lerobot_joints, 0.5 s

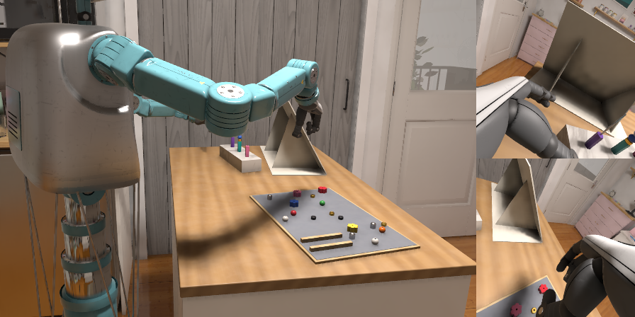R joints 50 64 -35 93 77 -67 9, 528 -375 187, -4 17 -98, 98 21 0, 20, tips 17 22 107, 17 71 108, 7 43 74. L joints 52 15 2 35 78 -67 -6, 635 193 95, -8 -92 -37, -99 4 12, 96, tips 15 12 123, 21 -106 124, 4 -106 125. Torso joints 382. Base. Camera -360 -1256 463, 57 77 -27, 81 -59 2
{"right_j1.pos": 50.3, "right_j2.pos": 63.7, "right_j3.pos": -34.9, "right_j4.pos": 93.2, "right_j5.pos": 77.0, "right_j6.pos": -66.8, "right_j7.pos": 8.9, "right_grip.pos": 21, "right_thumb_x.pos": 16.9, "right_thumb_y.pos": 21.9, "right_thumb_z.pos": 106.7, "right_index_x.pos": 16.8, "right_index_y.pos": 71.3, "right_index_z.pos": 107.6, "right_middle_x.pos": 6.6, "right_middle_y.pos": 43.5, "right_middle_z.pos": 73.7, "left_j1.pos": 51.7, "left_j2.pos": 14.6, "left_j3.pos": 1.8, "left_j4.pos": 35.0, "left_j5.pos": 77.7, "left_j6.pos": -67.5, "left_j7.pos": -5.8, "left_grip.pos": 100, "left_thumb_x.pos": 15.2, "left_thumb_y.pos": 12.0, "left_thumb_z.pos": 123.1, "left_index_x.pos": 21.2, "left_index_y.pos": -105.6, "left_index_z.pos": 124.2, "left_middle_x.pos": 4.1, "left_middle_y.pos": -106.2, "left_middle_z.pos": 125.3, "t1.pos": 381.5, "forward.pos": 0.0, "left.pos": 0.0, "turn_left.pos": 0.0}

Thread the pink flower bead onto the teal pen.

{"right_j1.pos": 38.0, "right_j2.pos": 59.3, "right_j3.pos": -36.9, "right_j4.pos": 83.7, "right_j5.pos": 76.1, "right_j6.pos": -51.7, "right_j7.pos": -1.9, "right_grip.pos": 22, "right_thumb_x.pos": 16.9, "right_thumb_y.pos": 21.9, "right_thumb_z.pos": 106.7, "right_index_x.pos": 17.4, "right_index_y.pos": 71.7, "right_index_z.pos": 107.5, "right_middle_x.pos": 6.6, "right_middle_y.pos": 43.6, "right_middle_z.pos": 73.5, "left_j1.pos": 51.7, "left_j2.pos": 14.6, "left_j3.pos": 1.7, "left_j4.pos": 35.0, "left_j5.pos": 77.7, "left_j6.pos": -67.5, "left_j7.pos": -5.8, "left_grip.pos": 100, "left_thumb_x.pos": 15.1, "left_thumb_y.pos": 11.9, "left_thumb_z.pos": 123.1, "left_index_x.pos": 21.2, "left_index_y.pos": -105.6, "left_index_z.pos": 124.3, "left_middle_x.pos": 4.1, "left_middle_y.pos": -106.1, "left_middle_z.pos": 125.3, "t1.pos": 381.6, "forward.pos": -0.3, "left.pos": -0.1, "turn_left.pos": 0.0}
